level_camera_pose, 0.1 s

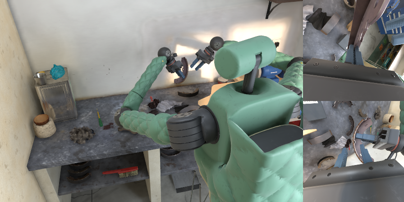R 261 753 1482, -62 78 3, -75 -59 -29, 38. L 182 817 1474, 58 81 -3, 63 -47 -62, 3. Base. Camera 1209, -2 57 82, 100 4 0
R565688621438578503425441471038 L545704618558581497563453438003 B500500500

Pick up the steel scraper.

R564688620438578503424441471038 L545704618559581498562453438000 B476452500
